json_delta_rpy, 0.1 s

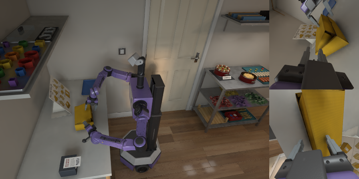R 518 28 893, 28 3 -96, 95 13 28, 78. L 537 236 917, 50 -85 -16, -34 -2 -94, 30. Base. Camera 286 1229 2019, -12 -79 -60, -99 12 4

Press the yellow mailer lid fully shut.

{"right": {"position": {"x": -1.7, "y": -0.3, "z": -3.6}, "rotation": {"roll": -0.4, "pitch": 3.1, "yaw": -0.1}, "grip": 0.85}, "left": {"position": {"x": 1.3, "y": 8.5, "z": 7.4}, "rotation": {"roll": 0.0, "pitch": 0.0, "yaw": -1.1}, "grip": 0.32}}
